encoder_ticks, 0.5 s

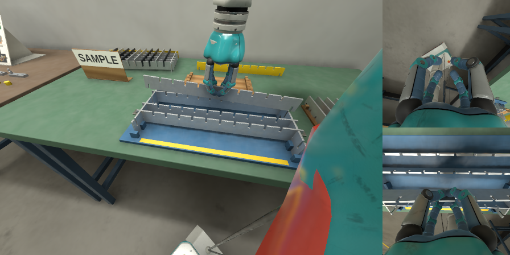R joints 35 77 -48 133 -107 84 72, 316 -326 95, 3 1 -100, -98 17 -3, 3, tips 0 -7 122, 7 0 122, 0 9 123, -9 0 122. L joints 86 87 -95 120 -84 69 61, 381 373 165, 0 0 -100, 97 24 0, 27, tips 0 20 123, 20 0 123, 0 -20 123, -20 0 123. Torso joints 531. Base. Head -44 44. Camera 135 -57 269, 52 -50 -69, -70 -72 0
2452,2922,1498,3564,828,3003,2868,3,0,-7,122,7,0,122,0,9,123,-9,0,122,3023,3043,964,3408,1089,2837,2740,27,0,20,123,20,0,123,0,-20,123,-20,0,123,531,0,0,2048,1546,2548

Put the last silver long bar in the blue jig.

2449,2903,1485,3549,819,3005,2860,0,0,10,111,-18,0,103,0,-18,103,16,0,103,3023,3043,964,3408,1089,2837,2740,28,0,21,123,20,0,123,0,-20,123,-20,0,124,531,0,0,2048,1547,2548
